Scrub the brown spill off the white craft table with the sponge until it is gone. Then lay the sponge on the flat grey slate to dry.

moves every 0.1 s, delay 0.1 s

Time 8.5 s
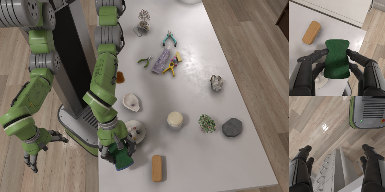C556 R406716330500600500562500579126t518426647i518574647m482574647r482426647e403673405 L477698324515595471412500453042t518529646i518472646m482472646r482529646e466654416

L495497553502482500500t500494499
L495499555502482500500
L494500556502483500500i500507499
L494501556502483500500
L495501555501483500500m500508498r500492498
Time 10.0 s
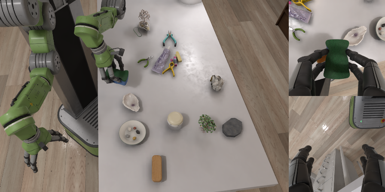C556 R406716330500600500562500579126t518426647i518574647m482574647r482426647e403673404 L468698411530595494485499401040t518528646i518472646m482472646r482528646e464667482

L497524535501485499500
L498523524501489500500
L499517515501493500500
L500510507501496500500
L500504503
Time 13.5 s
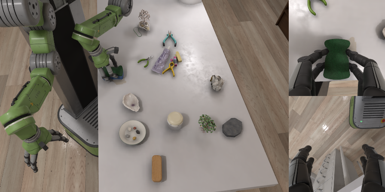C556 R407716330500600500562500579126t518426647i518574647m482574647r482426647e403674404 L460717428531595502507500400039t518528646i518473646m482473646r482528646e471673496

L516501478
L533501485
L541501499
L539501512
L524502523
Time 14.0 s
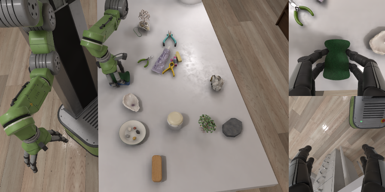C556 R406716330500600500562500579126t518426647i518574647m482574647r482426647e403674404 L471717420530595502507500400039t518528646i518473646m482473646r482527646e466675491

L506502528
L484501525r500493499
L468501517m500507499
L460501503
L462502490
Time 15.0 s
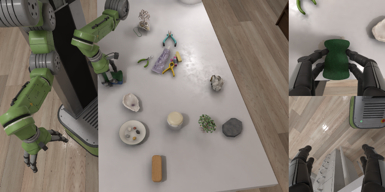C556 R406716330500600500562500579126t518426647i518574647m482574647r482426647e403674404 L462717420531595503507501400039t518527646i518473646m482472646r482526646e467674489

L519485498
L514473497499502500500
L517465494500503499500
L525463488500503499500
L532465483500503499500
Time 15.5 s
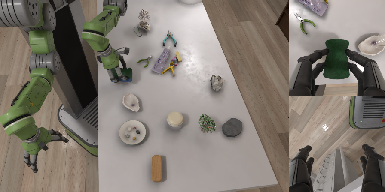C556 R406716330500600500562500579126t518426647i518574647m482574647r482426647e403674404 L474705417531595501504500400039t518527646i518473646m482472646r482527646e465669489

L539473479499504499500
L544481477499505498500
L547487476499505498500
L547489476499505498500
L543491478499504499500
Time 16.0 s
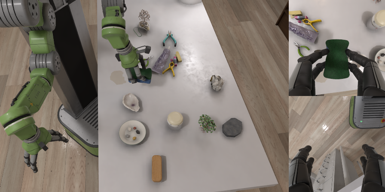C556 R406716330500600500562500579126t518426647i518574647m482574647r482426647e403674404 L496693405531595498496500400039t518527646i518473646m482472646r482527646e464663478

L537493481499503499500
L528495485499503499500
L518496490
L509497495499501499500
hold
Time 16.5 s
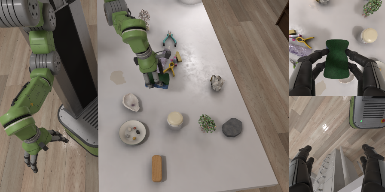C556 R407716330500600500562500579126t518426647i518574647m482574647r482426647e403674404 L512691397532595497491500400039t518527646i518473646m482472646r482527646e469662466

hold
L499500501499500499500
hold
hold
L507498497500501500500
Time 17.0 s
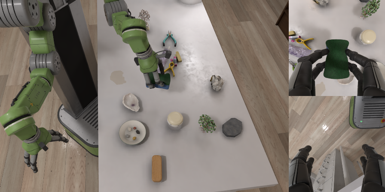C556 R406716330500600500562500579126t518426647i518574647m482574647r482426647e403674404 L512690396533594496491499400039t518527646i518473646m482472646r482527646e469662466

L516496493
L526494487500502500500
L534493482499503500500
L542492478499504499500
L546491476499505499500
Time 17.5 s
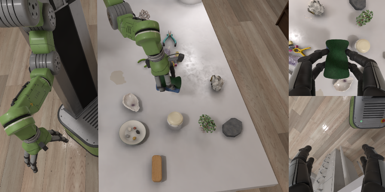C556 R406716330500600500562500579126t518426647i518574647m482574647r482426647e403674404 L525688390532594495487499401039t518527646i518473646m482472646r482527646e474661458

L547491476499505499500
L548492476499504499500
L548494475498504499500
L548496475498505499500
L548497476498505498500
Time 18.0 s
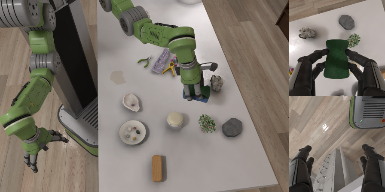C556 R407716330500600500562500579126t518426647i518574647m482574647r482426647e403674404 L551685376532594492480499402039t518527646i518473646m482472646r482527646e489655442

L548498475498504498500
L548499475498504499500
L548499476498505499500
L543498478498504498500
L537498480498504498500
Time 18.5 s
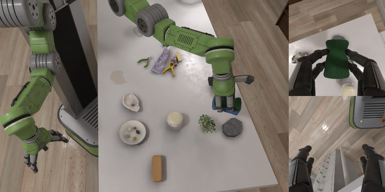C556 R407716330500600500562500579126t518426647i518574647m482574647r482426647e403674404 L577685363532594490472499404039t518527646i518473646m482472646r482527646e506643429

L528498485
L519498491498502499500
L509499496
hold
hold
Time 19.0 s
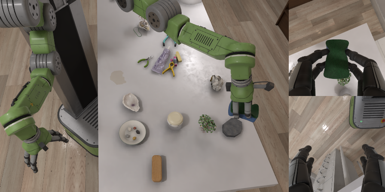C556 R407716330500600500562500579126t518426647i518574647m482574647r482426647e403674405 L588685358532594487469498405039t518527646i518473646m482472646r482527646e516632423

hold
L500506501
L500515501
L500525501
L500532501500500499500
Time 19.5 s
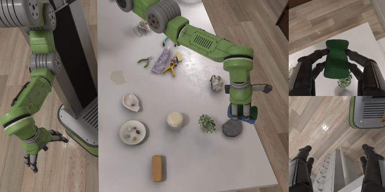C556 R406716330500600500562500579126t518426647i518574647m482574647r482426647e403674404 L588689357532594487469498405039t518527646i518473646m482472646r482527646e516634423

L500537501
L499537500
L499531501
L499524501
L500517501
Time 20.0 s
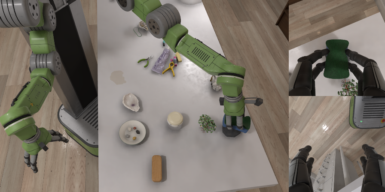C556 R407716330500600500562500579126t518426647i518574647m482574647r482426647e403674404 L588708357533594487469498405039t518527646i518473646m482472646r482527646e516639422

L499513501
L499507502
hold
hold
hold
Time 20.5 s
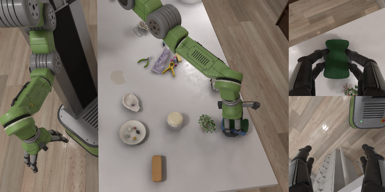C556 R406716330500600500562500579126t518426647i518574647m482574647r482426647e403674405 L588712357533593487469498405039t518527646i518473646m482472646r482527646e516639422

Lt500497500i500505499m500506499r500495499
Lt500507501i500494501m500495501r500506501
Lt500517501i500482501m500483501r500517501
Lt500519500i500480500m500480500r500519500
Lt500516499i500482499m500482499r500517499
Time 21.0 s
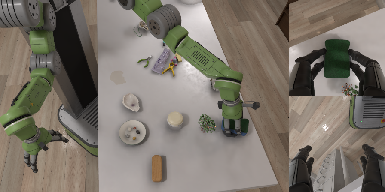C556 R406716330500600500562500579126t518426647i518574647m482574647r482426647e403674404 L588712357533593487469498405061t518539647i518462647m482462648r482538648e516639422

Lt500508499i500491499m500491499r500509499
Lt500502500i500497500m500497500r500503500
Lt500499500
L498495502m500501500r500499500
L496489503
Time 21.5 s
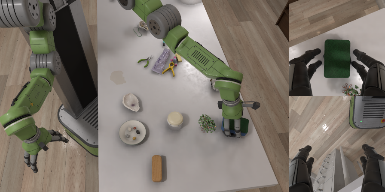C556 R407716330500600500562500579126t518426647i518574647m482574647r482426647e403674404 L588712357533593487469498405083t518549647i518450647m482450647r482550647e516639422

L493480504
L489472506
L488464509
L487459511
L488458511
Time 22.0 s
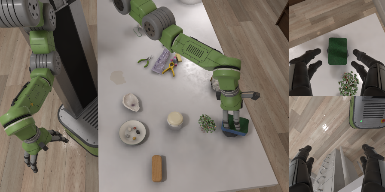C556 R406716330500600500562500579126t518426647i518574647m482574647r482426647e403674404 L584699360534593486468498405082t518549647i518451647m482451647r482549647e512644426

L489462511
L492470509
L494479506
L496487504
hold
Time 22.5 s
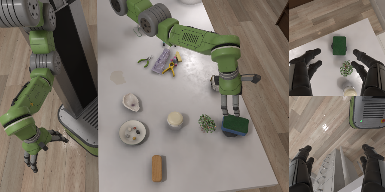C556 R407716330500600500562500579126t518426647i518574647m482574647r482426647e403674404 L579683364534593486468498405082t518549647i518451647m482451647r482549647e509643429

hold
L500499501
hold
hold
hold
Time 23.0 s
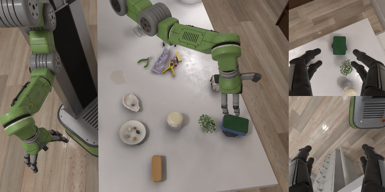C556 R407716330500600500562500579126t518426647i518574647m482574647r482426647e403674404 L579682364533593487469498405082t518549647i518451647m482451647r482549647e509642429

hold
hold
hold
hold
hold
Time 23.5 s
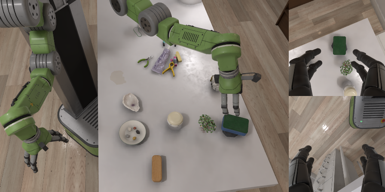C556 R407716330500600500562500579126t518426647i518574647m482574647r482426647e403674404 L579682364533593487469498405082t518549647i518451647m482451647r482549647e509642429

hold
hold
hold
hold
hold
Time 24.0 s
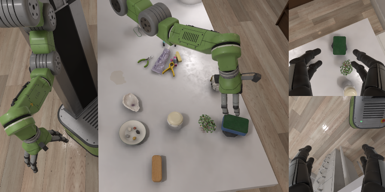C556 R407716330500600500562500579126t518426647i518574647m482574647r482426647e403674404 L579682364533593487469498405082t518549647i518451647m482451647r482549647e509642429

done
